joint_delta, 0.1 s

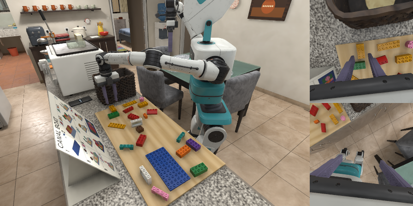R joints 150 36 -99 110 -36 99 -106, 275 -131 333, 0 0 -100, 0 -100 0, 128. L joints 105 9 -123 40 123 -84 -28, 627 164 89, -1 0 -100, -79 -61 1, 46. Torso joints 397. Base. Camera 275 1017 601, 9 -85 -52, -100 -8 -3

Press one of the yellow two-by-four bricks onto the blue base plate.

R500500500500501500500500 L464494507488481528480500 B500500500
